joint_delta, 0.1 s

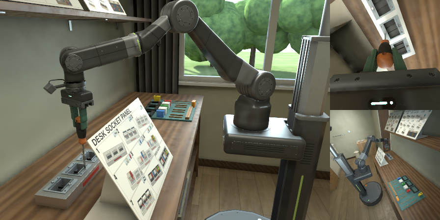R joints -34 61 42 0 77 146, 669 337 223, 0 0 -100, 93 -38 0, 31. Torso joints 520. Base. Camera 216 1050 541, 20 -93 -32, -98 -21 0

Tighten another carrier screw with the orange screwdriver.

R499501501499499613491 B500500500
